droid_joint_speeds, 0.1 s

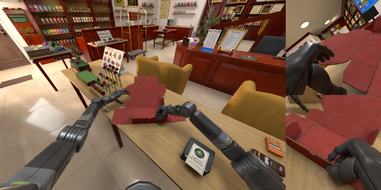R joints 39 35 -42 99 58 -61 32, 499 -88 857, -17 45 -88, 95 30 -3, 0, tips 17 39 124, 26 52 125, 4 49 123, -12 47 120, -28 51 110. L joints 53 16 -18 28 116 -55 -100, 697 172 859, 47 -56 -68, -44 52 -73, 83, tips 15 2 124, 21 -96 126, 4 -96 126, -12 -96 122, -27 -94 107. Torso joints 298. Base. Head 2 38. Camera 97 2 1399, 77 2 -64, 3 -100 0

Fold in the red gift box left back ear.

[0.00, 0.00, 0.00, 0.00, 0.00, 0.00, 0.00, 1.00, 0.000, 0.000, 0.000, 0.000, 0.000, 0.000, 0.000, 0.000, 0.000, 0.000, 0.000, 0.000, 0.000, 0.000, 0.000, 0.05, -0.14, 0.00, -0.06, -0.05, 0.10, -0.02, 0.13, 0.000, 0.000, 0.000, 0.000, 0.000, 0.000, 0.000, 0.000, 0.000, 0.000, 0.000, 0.000, 0.000, 0.000, 0.000, 0.000, 0.000, 0.000, 0.00, 0.00, 0.00]
